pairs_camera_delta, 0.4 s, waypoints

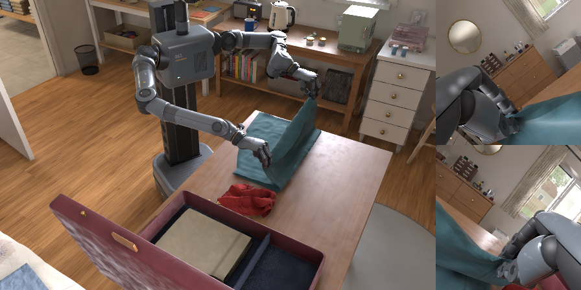R 198 68 1451, 49 84 24, 66 -17 -73, 2, tips 16 34 124, 24 51 125, 6 54 127, -13 48 121. L 430 -222 1642, 40 86 32, -71 6 71, 0, tips 17 -35 124, 24 -51 125, 6 -50 126, -13 -48 121. Base. Camera 1054, -2 -79 -62

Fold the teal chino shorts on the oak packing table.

R: position x=-14 y=+1 z=+11 rotation rx=-1.7 ry=+0.9 rz=-2.6 grip=-2 thumb thumb_x=+5 thumb_y=+37 thumb_z=-17 index index_x=-2 index_y=-23 index_z=-11 middle middle_x=+0 middle_y=-15 middle_z=-8 ring ring_x=+0 ring_y=+0 ring_z=+0 | L: position x=-41 y=-4 z=+32 rotation rx=-3.4 ry=+2.4 rz=-4.0 thumb thumb_x=+5 thumb_y=-37 thumb_z=-18 index index_x=-2 index_y=+22 index_z=-11 middle middle_x=+0 middle_y=+13 middle_z=-7 ring ring_x=+0 ring_y=+0 ring_z=+0
